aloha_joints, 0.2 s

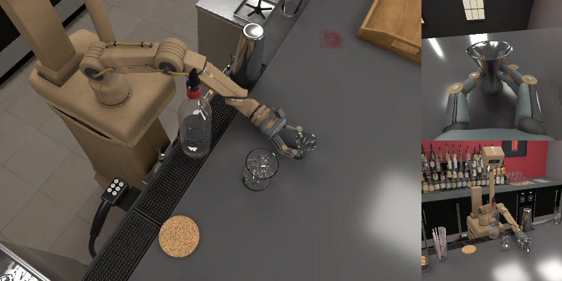R joints -18 63 68 -149 48 -135, 659 92 34, 98 -15 -13, -16 -99 0, 19, tips 0 -16 123, 10 17 123, -10 17 123. Torso joints 529. Camera 616 -349 797, -21 39 -90, 86 51 2
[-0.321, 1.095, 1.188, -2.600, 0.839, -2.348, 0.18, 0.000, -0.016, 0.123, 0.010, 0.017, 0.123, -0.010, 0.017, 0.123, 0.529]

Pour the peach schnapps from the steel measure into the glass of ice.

[-0.321, 1.095, 1.188, -2.600, 0.839, -2.347, 0.02, 0.000, -0.008, 0.120, 0.010, 0.010, 0.121, -0.010, 0.010, 0.121, 0.529]
